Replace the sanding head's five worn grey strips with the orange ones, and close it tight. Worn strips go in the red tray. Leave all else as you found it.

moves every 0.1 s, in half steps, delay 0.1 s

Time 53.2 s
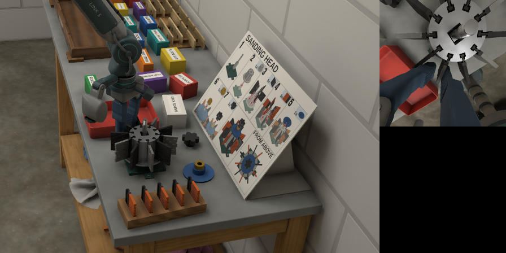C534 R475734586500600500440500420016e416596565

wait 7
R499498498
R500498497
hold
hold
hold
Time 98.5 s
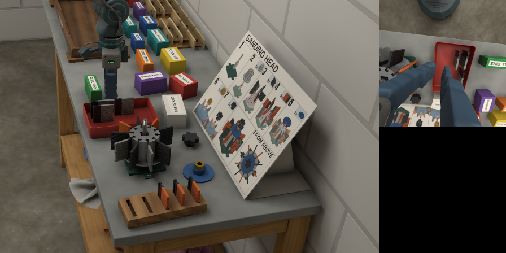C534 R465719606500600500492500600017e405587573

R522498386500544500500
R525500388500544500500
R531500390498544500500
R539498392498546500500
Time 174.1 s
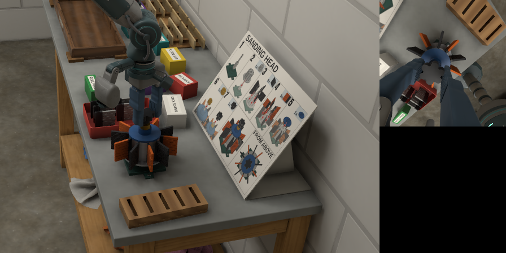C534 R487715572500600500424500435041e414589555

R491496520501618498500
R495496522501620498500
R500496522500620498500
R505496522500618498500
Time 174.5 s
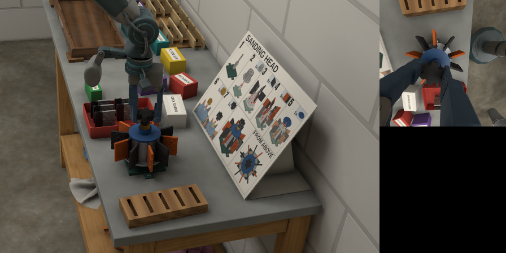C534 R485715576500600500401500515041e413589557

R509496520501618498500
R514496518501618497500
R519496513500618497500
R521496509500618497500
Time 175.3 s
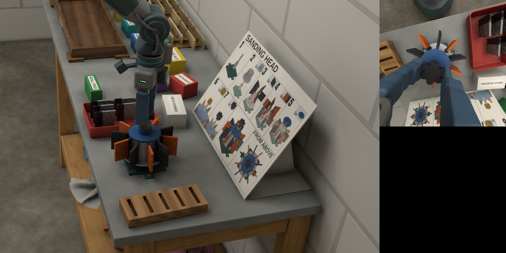C534 R491715580499600501531500595041e417594559

R519496483499618498500
R515496479499618498500
R510496477499618499500
R507496474498618499500
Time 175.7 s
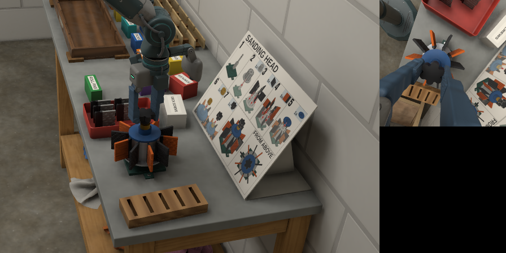C534 R495716578499600501592500538041e418595558

R502496473498618499500
R496496474498618500500
R490496475498618500500
R487496477498614501500
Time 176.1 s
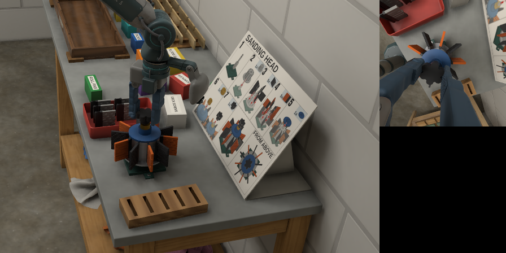C534 R495716573500600501589500455041e419595556

R485496481498596501500
R486496486499572501500
R490496490499540502500
hold
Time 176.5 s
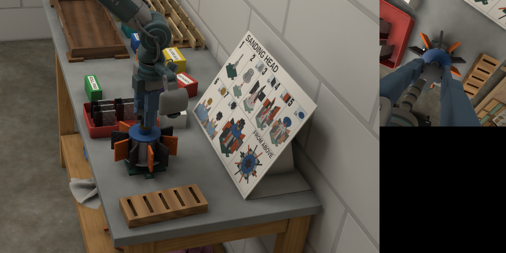C534 R493716571500600501545500411041e417593554

hold
hold
R495496496499500502519
hold
hold
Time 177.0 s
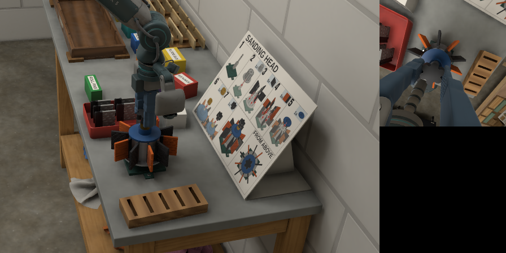C534 R493716571500600501542500409042e417593554

hold
R503500499500484500500
R511498496500460500500
R516498499500430500500
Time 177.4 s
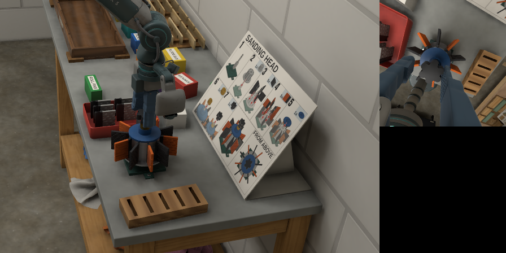C534 R493715570500600500546501411060e417593554

R517496511498402499500
R513496522498386499500
R508498527500382500500
R502498528500382500500
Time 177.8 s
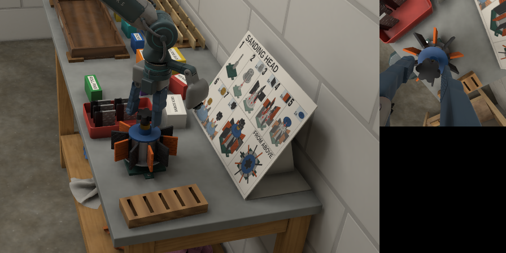C534 R497715572500600500590500457060e419596555

R498498527502382500500
R492496526502382500500
R485496525500382500500
R479496523500380500500
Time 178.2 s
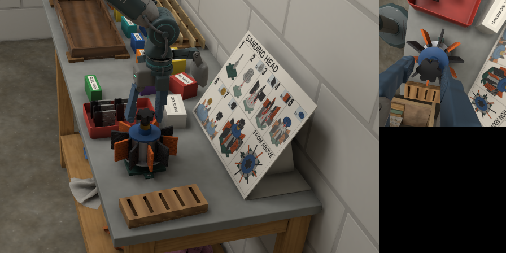C534 R497716578500600500592500540060e419597558

R476496519500380500500
R472498511501382502500
R472498506501382502500
R471498500500382500500
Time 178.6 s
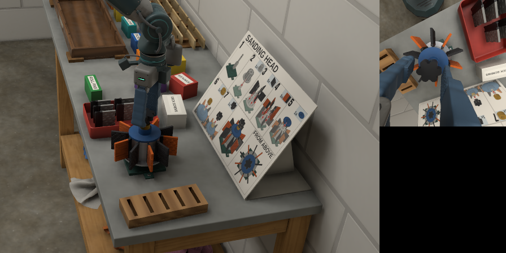C534 R492715582500600500528500596060e417594560

R470498494500382500500
R472498488500382502500
R475496482499382502500
R481498478500382500500
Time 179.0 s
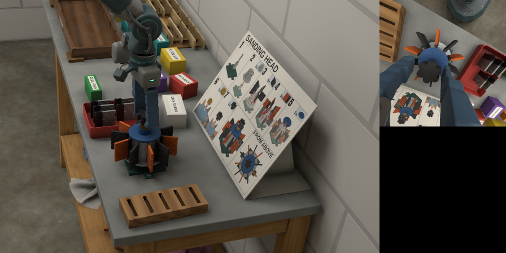C534 R487715581500600500446500584060e414591560

R483498474500382500500
R490498473498382501500
R496496472498380501500
R500498472498380500500
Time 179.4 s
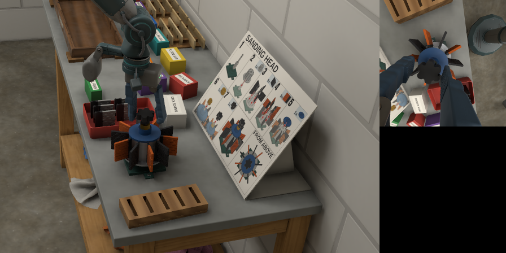C534 R484715576500600500401500513060e412588557

R507498472500382500500
R511498480500394500500
R515498490497414501500
R514498499497444500460
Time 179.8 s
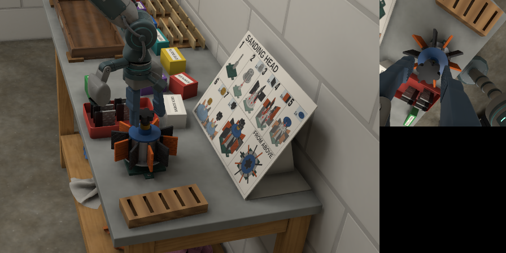C534 R485715571500600501424501435060e413588554

R507498502500474500460
R500496500502494499460
R497496499499500498460
R494496499499502498490
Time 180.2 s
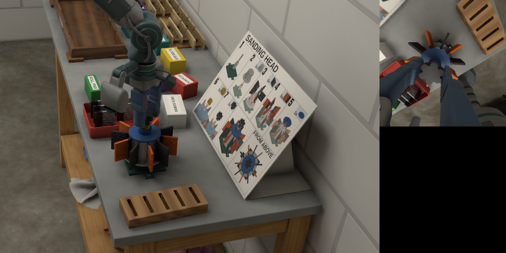C534 R488716571499600500444500417042e415590554

R494496499502502499490
R493496500500514500490
R491496504500540500500
R487496509500572500500
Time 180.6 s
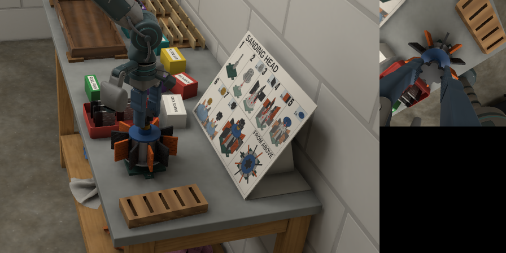C534 R487716571500600500441500420042e414590555

R486496515500598500500
R489496519501612498500
R493496521501618498500
R499496523501618498500
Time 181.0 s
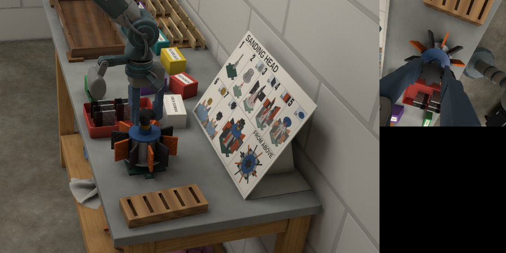C534 R485716573500600500404500472041e414589556

R504496522502618498500
R509496521502618498500
R513496518501618497500
R518496512501618497500
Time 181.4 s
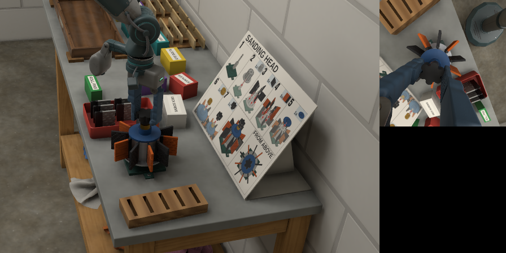C534 R486716578499600500416499555041e414590558

R521496510500618497500
R523496505499618497500
R523496500499618496500
R523496495499618496500
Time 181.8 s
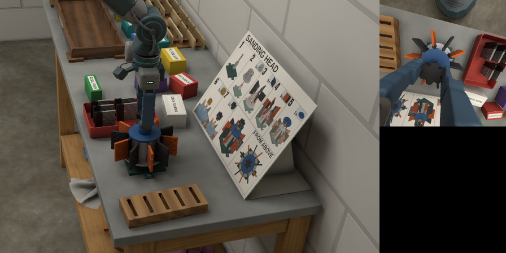C534 R489716581499600500488499599041e416593559

R521496488498618498500
R520496483497620499500
R516496479499620498500
R511496476499618499500
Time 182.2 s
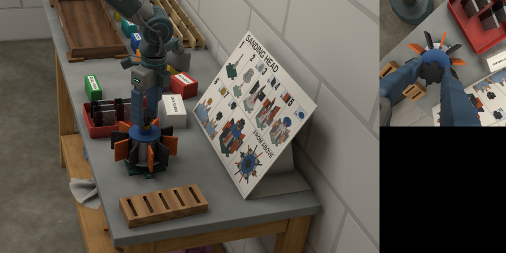C534 R494716580499600501568500574041e418595559

R507496476498616499500
R503496473498618499500
R497496473498618500500
R491496474498618500500
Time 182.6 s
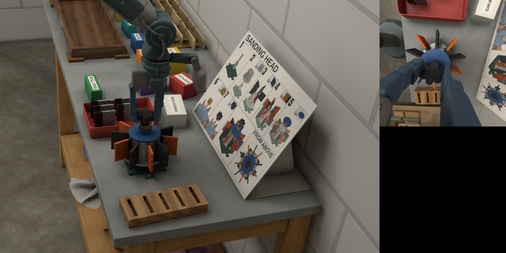C534 R496716575500600501600500496041e419596557

R486496477498618500500
R484496481498608501500
R485496484498586501500
R488496490499556502500
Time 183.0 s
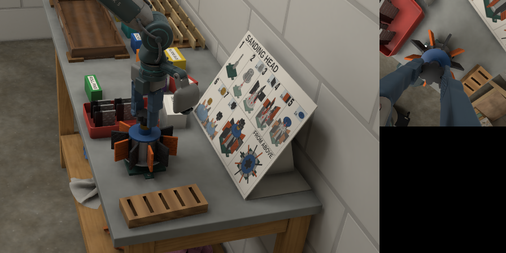C534 R494716571501600501564500423041e418594555

R492496495499526502500
hold
hold
R497496496499498502518
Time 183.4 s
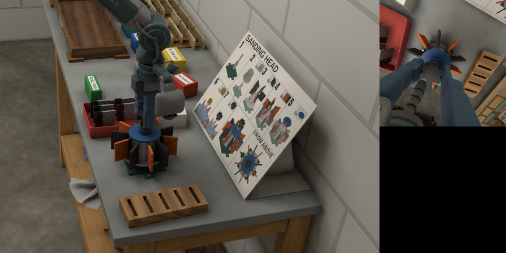C534 R493716571500600500542500409041e417593554

hold
hold
hold
hold
hold
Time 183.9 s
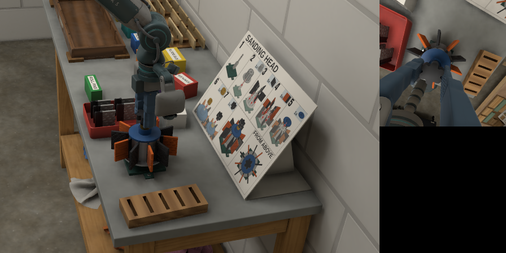C534 R493716571500600500542500409041e417593554

hold
hold
R498498499500496500500
R505498498500474500500
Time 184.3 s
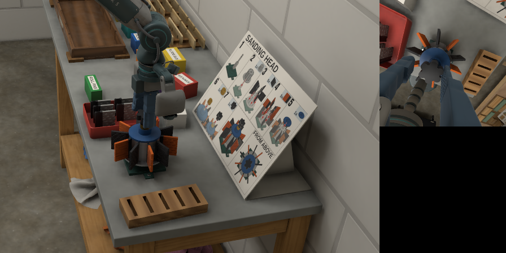C534 R493716570500600500543500410060e417593554

R512496497500446500500
R518498505500414500500
R515498516500392500500
R511498526500384500500
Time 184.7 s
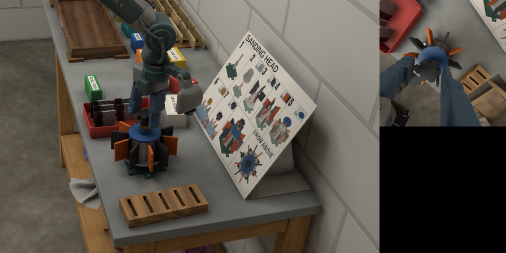C534 R496716571499600500579500438060e419595554

R505496527500382500500
R499496528500382500500
R493496527502382498500
R487498527502380498500
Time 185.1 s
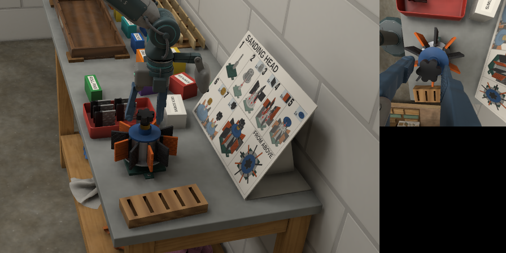C534 R497716576499600500598501519060e420597557

R484496524500380500500
R479498520500382500500
R475498515500382500500
R471498508500382500500
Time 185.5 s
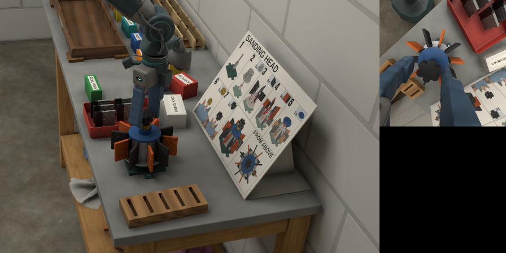C534 R494716581500600500549500587060e418596560

R468498502499382503500
R469496497500382502500
R472496493500382502500
R473498485500382500500
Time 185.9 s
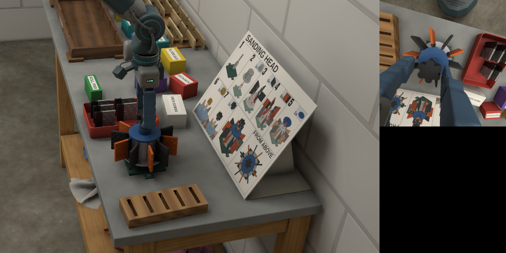C534 R488716582500600500465500594060e415592560

R476498481500382500500
R481498476499382502500
R487498474498380501500
R493498472498380501500
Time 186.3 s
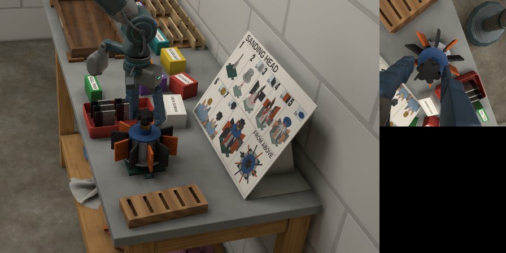C534 R484716577500600500406500534060e413589558

R499496469500382500500
R504498472500382500500
R509498475498386500500
R514498484497404501500
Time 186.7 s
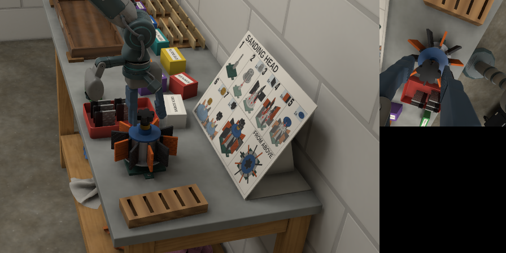C534 R484716572500600501413501451060e413588555

R516496494499426502460
R510498501500458500460
R501498502499486498460
R497498499499500498460
